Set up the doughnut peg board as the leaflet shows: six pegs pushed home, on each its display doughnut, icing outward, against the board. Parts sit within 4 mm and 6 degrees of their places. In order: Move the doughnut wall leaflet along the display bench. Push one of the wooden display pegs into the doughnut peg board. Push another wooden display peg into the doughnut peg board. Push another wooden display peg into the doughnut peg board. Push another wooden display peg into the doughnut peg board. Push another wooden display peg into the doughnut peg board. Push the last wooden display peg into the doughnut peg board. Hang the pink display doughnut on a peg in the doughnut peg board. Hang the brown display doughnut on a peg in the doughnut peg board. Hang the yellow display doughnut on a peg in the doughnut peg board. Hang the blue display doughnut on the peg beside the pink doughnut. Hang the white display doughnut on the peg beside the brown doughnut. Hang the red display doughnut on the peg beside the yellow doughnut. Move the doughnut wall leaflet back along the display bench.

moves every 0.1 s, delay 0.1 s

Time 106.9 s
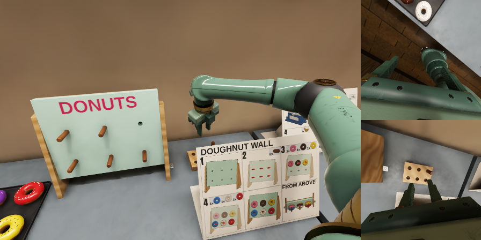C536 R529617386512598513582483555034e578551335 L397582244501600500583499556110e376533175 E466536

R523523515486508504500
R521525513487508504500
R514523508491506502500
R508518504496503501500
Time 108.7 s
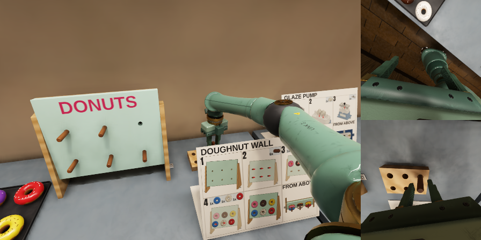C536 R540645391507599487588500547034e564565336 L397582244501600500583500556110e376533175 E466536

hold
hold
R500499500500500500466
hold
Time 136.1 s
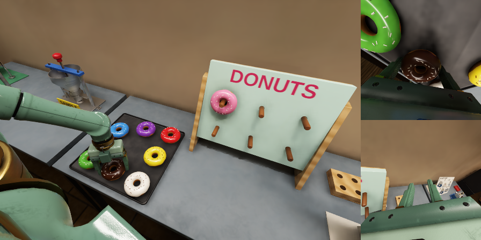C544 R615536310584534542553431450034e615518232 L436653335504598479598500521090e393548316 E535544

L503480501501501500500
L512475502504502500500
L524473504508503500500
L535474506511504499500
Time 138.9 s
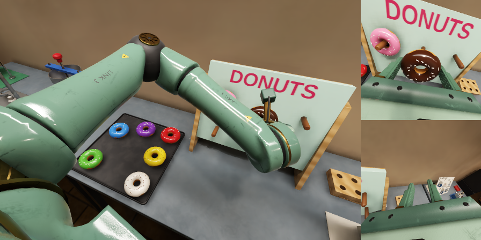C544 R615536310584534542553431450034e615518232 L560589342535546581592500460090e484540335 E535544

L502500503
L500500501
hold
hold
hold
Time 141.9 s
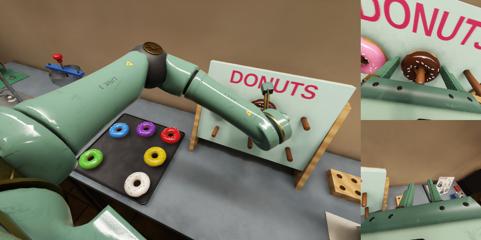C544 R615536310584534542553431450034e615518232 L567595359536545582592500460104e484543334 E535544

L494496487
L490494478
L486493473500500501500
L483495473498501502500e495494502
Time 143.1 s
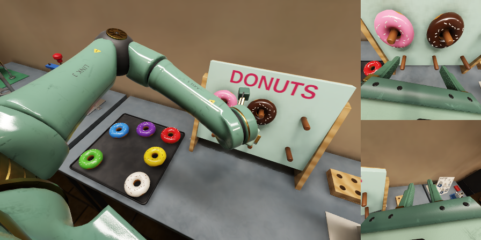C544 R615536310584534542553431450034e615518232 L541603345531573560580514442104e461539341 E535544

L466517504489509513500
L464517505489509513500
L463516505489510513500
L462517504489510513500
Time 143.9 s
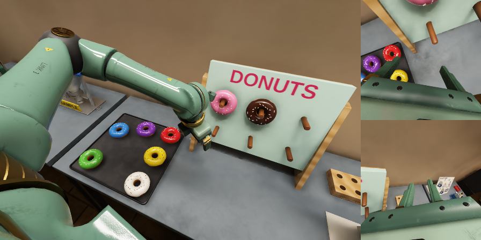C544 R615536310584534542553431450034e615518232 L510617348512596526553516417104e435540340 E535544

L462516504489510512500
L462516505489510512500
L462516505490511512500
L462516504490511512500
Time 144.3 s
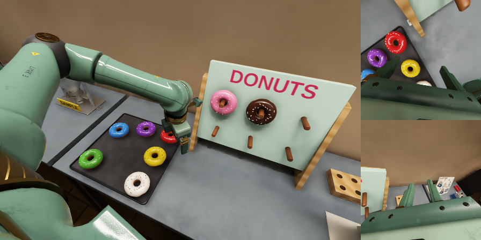C544 R615536310584534542553431450034e615518232 L494625350498600510537510408104e429542338 E535544

L464518504490510512500
L468519504491508511500
L477517503495506507500
L486515501497503504500
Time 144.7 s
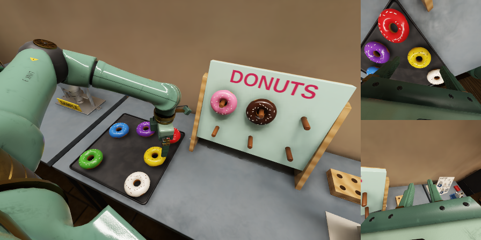C544 R615536310584534542553431450034e615518232 L481631352484599498524502403104e427544338 E535544

L493509500499501502500
L497504499
hold
L500500499
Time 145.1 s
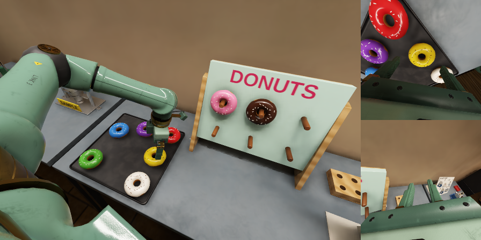C544 R615536310584534542553431450034e615518232 L477636352480598496521500402104e427546338 E535544

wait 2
L500500500
hold
L500501500
L500509498
L500517497e508505502
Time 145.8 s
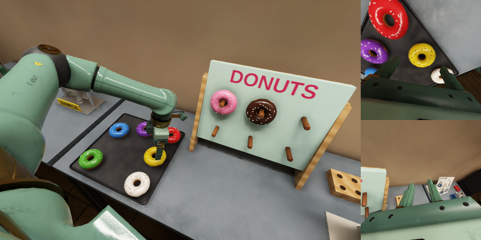C544 R615536310584534542553431450034e615518232 L477637352480598496521500402104e428547338 E535544

L498522498e509507502
L497522499500501500500e504511500
L495522498e504512500
L496520498500500500500e504510500
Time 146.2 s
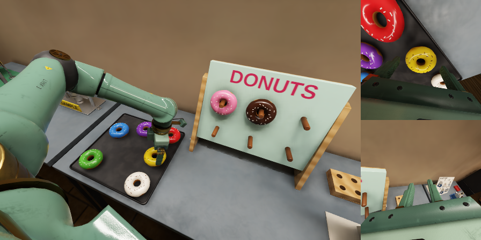C544 R615536310584534542553431450034e615518232 L476645351480598496520500402104e430550339 E535544

L496517499
L497514499
L498508500
hold
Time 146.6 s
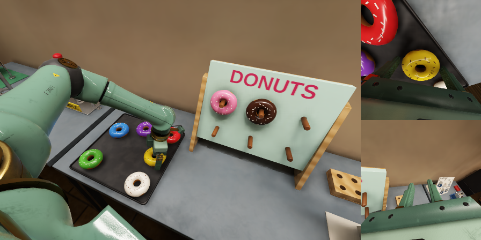C544 R615536310584534542553431450034e615518232 L474653351479598496520500402104e431554338 E535544

hold
L500499499500500500479
hold
hold
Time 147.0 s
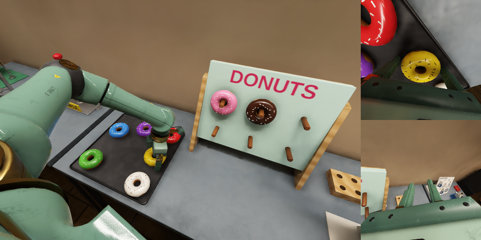C544 R615536310584534542553431450034e615518232 L474654351479598496520500402090e431554338 E535544

hold
L500498500
L501489500500500499493
L504479498501499499500
L514474494503497496500
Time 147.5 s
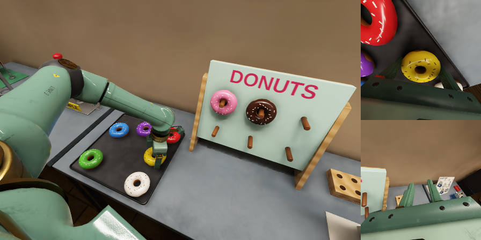C544 R615536310584534542553431450034e615518232 L474652351480598496520500402090e431553338 E535544

L526473490506494492500
L537474486508492490500
L544476484510491488500
L548477484511491486500
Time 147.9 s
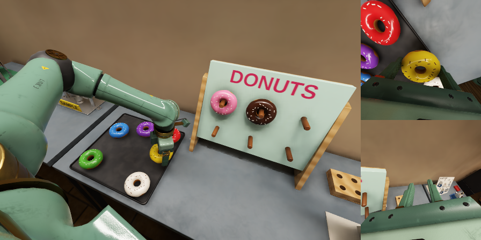C544 R615536310584534542553431450034e615518232 L485641347490599503528506404090e429549338 E535544

L548478484511491486500
L548478485510491486500
L548477486510491486500
L549476487510491486500
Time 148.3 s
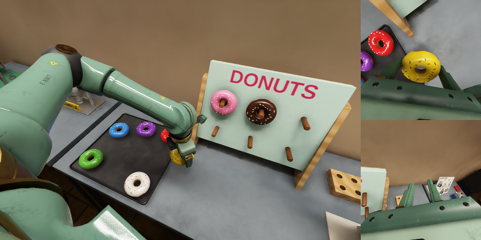C544 R615536310584534542553431450034e615518232 L505631341508598519543514411090e437547340 E535544

L549476488510490486500e535494504
L550475488510490485500
L551475488510490486500
L551474489510490486500
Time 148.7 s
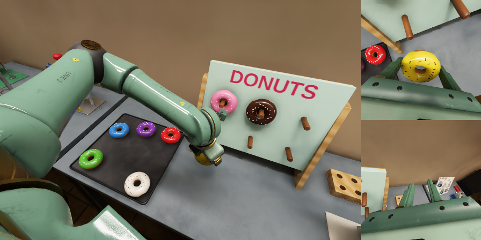C544 R615536310584534542553431450034e615518232 L526621336523591536558516421090e452545342 E535544

L551473491511491486500
L550473491511491486500
L551472490511490486500
L549472490510489486500e551495481
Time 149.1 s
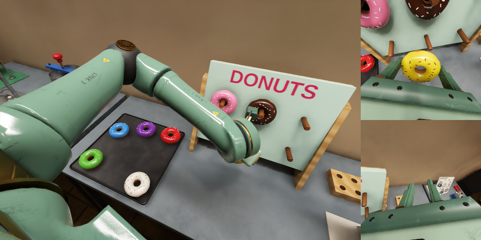C544 R615536310584534542553431450034e615518232 L548610332534578553572515432090e472545339 E535544

L548471490510489486500e548494478
L548471491510490487500e547496474
L548471493511490487500e545497471
L545473496510490488500
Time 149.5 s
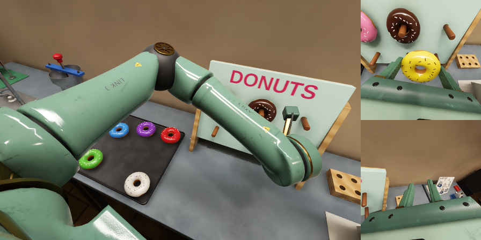C544 R615536310584534542553431450034e615518232 L570598328537562569584508447090e493543330 E535544

L539477499508491490500
L528485504506494493500
L518493508504497495500
L508498508
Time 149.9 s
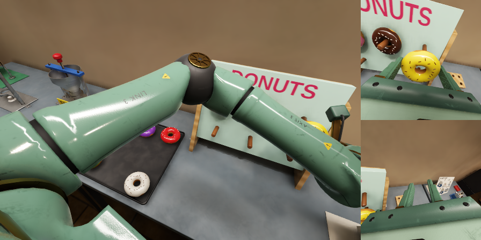C544 R615536310584534542553431450034e615518232 L587589328535547581591501460090e508543317 E535544

L502500505
hold
hold
hold
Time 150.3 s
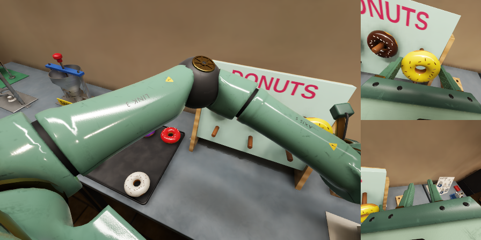C544 R615536310584534542553431450034e615518232 L589588330536546581592500460090e508543317 E535544

L503503508
L506506517
L508507520
L508506521
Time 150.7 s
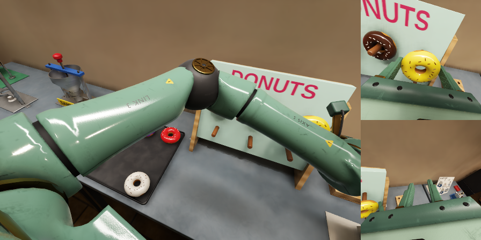C544 R615536310584534542553431450034e615518232 L591590334535546582592500460090e508544317 E535544

L508505520500500500500e502501498
L508506519
L508506517
L507506516
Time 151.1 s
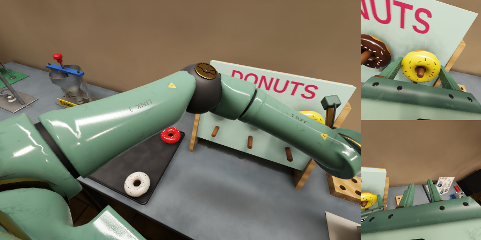C544 R615536310584534542553431450034e615518232 L595594344535546582592500460090e509547316 E535544

L504504512
L503502508
hold
hold
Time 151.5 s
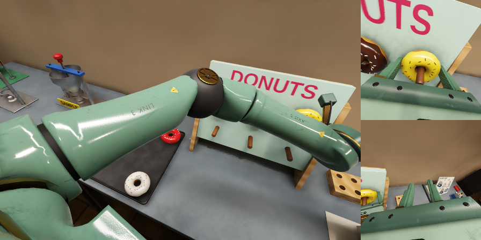C544 R615536310584534542553431450034e616518232 L596595347535546582592500460090e510548316 E535544

L501501505
hold
hold
L500501503
L500500501
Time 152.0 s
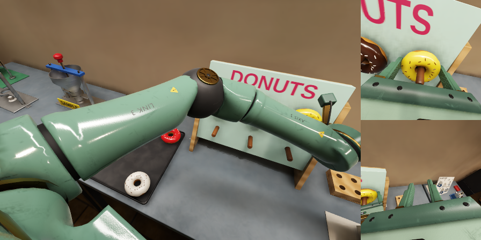C544 R615536310584534542553431450034e616518232 L596595347535546582592500460090e510548316 E535544

L499500500
L499500501500500500514
L499500500
L499499499
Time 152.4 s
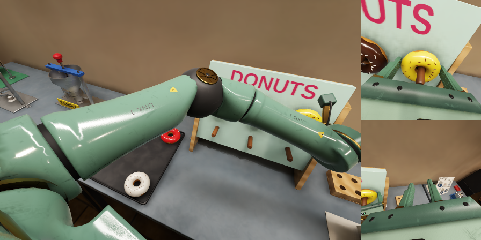C544 R615536310584534542553431450034e615518232 L596595346535546582592500460104e509548316 E535544

hold
L498498497
L494496487
L489493477e498493503
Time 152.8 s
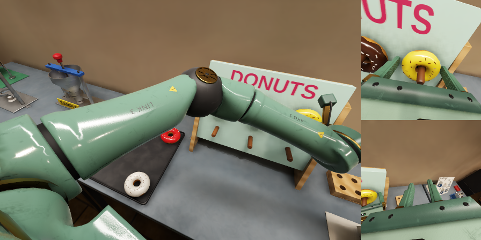C544 R615536310584534542553431450034e615518232 L595594344535546582592500460104e509548316 E535544

L485492472e497492504
L480494473499499500500e495494506
L468500481496497501500e487496513
L457505490493495501500e478497520
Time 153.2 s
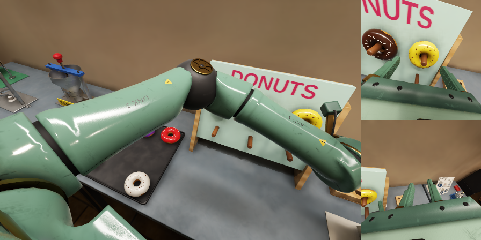C544 R615536310584534542553431450034e615518232 L588592334535547581592500461104e507545318 E535544

L449510500491494500500e470498525
L444514506490493500500
L442515511489492501500
L443515514489492501500
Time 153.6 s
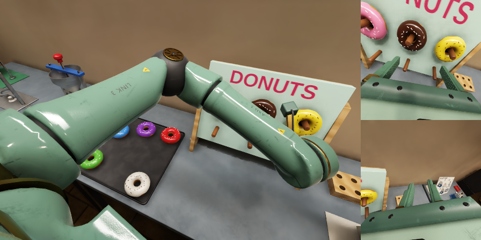C544 R615537310584534542553431450034e615518232 L563598335527559576595494470104e490545331 E535544

L444515517490491501500
L445515518490491501500
L444514520490491501500e450499516
L445514521490491501500
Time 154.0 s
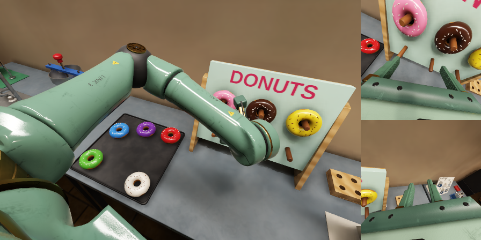C544 R615537310584534542553431450034e615518232 L543603341520569570598491481104e475546338 E535544

L445514522491491501500
L446513522491491501500
L447513522491491501500
L447513522492491501500
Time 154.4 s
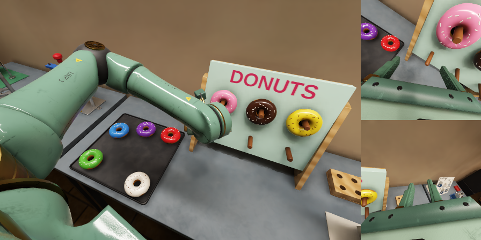C544 R615536310584534542553431450034e615518232 L517609352510579561599490496104e446547342 E535544

L447513521492491501500
L446513520492491501500
L447513519492492501500e452498486
L447513520492492500500e454497483
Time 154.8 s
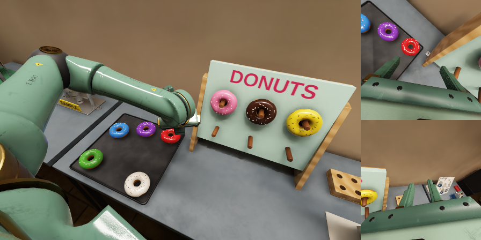C544 R615536310584534542553431450034e615518232 L497614359503585553599492508104e429548339 E535544

L447513520492491500500
L446513519492491500500
L446513518492492500500
L446513518492492500500
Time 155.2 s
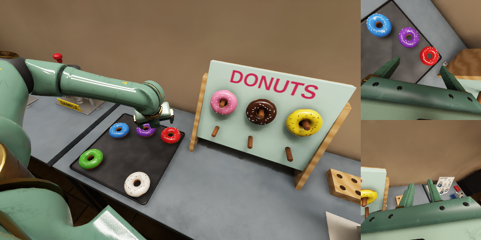C544 R615536310584534542553431450034e615518232 L471621368497591541597493523104e408547328 E535544

L446513518492491500500
L448511518492491500500
L448512518492491500500
L448514519492492500500
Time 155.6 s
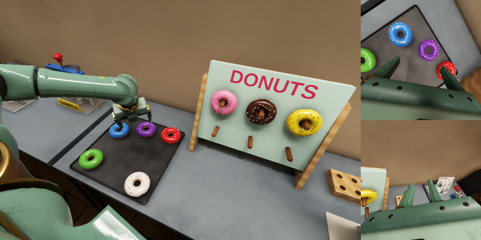C544 R615536310584534542553431450034e615518232 L448626376492595529593497536104e398547321 E535544

L453515517493492500500
L458516515494493500500
L472515511496495500500
L484514507
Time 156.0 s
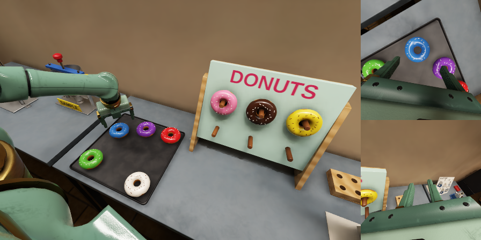C544 R615536310584534542553431450034e615518232 L431633383491598519589500545104e398547320 E535544

L493509504499499500500
L497504501
hold
hold
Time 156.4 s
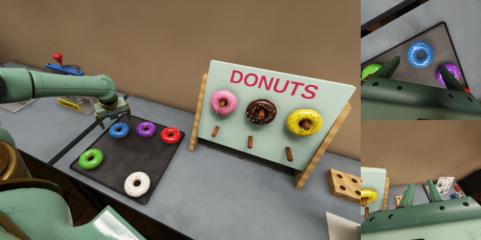C544 R615536310584534542553431450034e615518232 L429636384491598518589500546104e399548321 E535544

hold
L500500500
L500501501
L497508503
L495516506e509502508
L495521506
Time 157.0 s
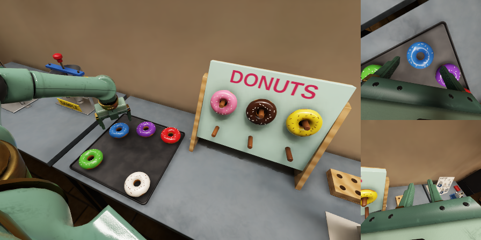C544 R615536310584534542553431450034e615518232 L429637385490598518589500546104e399549322 E535544

L497522506501500500500
L497523504
L498521504
L498518503
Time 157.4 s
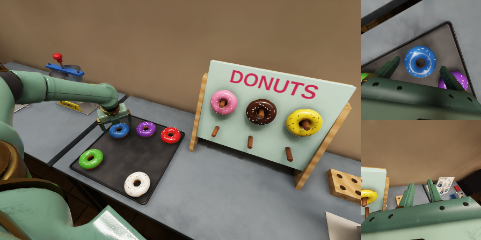C544 R615536310584534542553431450034e615518232 L427647387490598519589500546104e404551325 E535544

L498515503
L499509502
hold
hold
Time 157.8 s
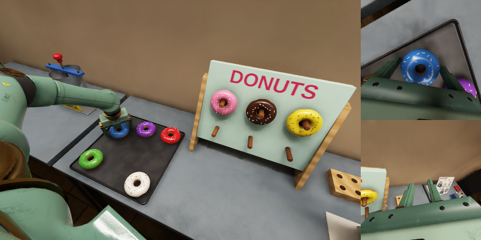C544 R615536310584534542553431450034e615518232 L426654388490598519589500546104e408555327 E535544

L500499499500500500479
hold
hold
hold
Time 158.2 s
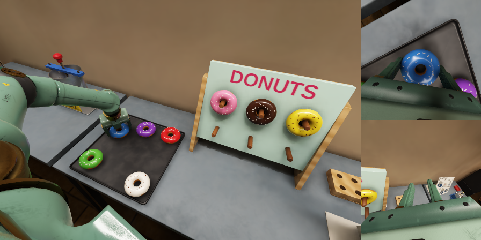C544 R615536310584534542553431450034e615518232 L426654388490598519589500546090e408555327 E535544

L500498500
L501489499500500500492
L503478498501501500500
L511473495505503500500
L521473492509506501500
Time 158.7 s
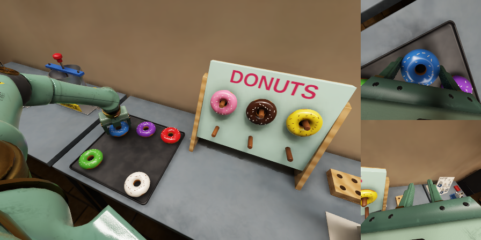C544 R615536310584534542553431450034e615518232 L427649388490598519589500545090e405552326 E535544

L530476488512509502500
L537480486514510503500
L540485485515511502500
L540488485515511502500
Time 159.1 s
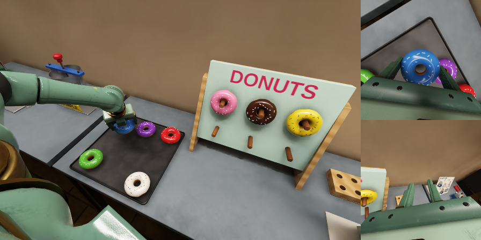C544 R615536310584534542553431450034e615518232 L439639384491593536594496534090e400549322 E535544

L539491484515511502500
L540492484516511503500
L541493484516511503500e516507512
L541493484516512502500e519509513
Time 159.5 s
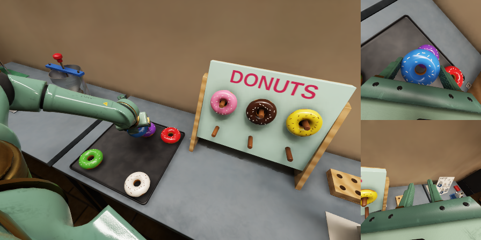C544 R615536310584534542553431450034e615518232 L456635377495582557598494517090e402551324 E535544

L540493484516512502500e522512513
L538493482516511502500
L538492481516511502500
L539491480515511502500
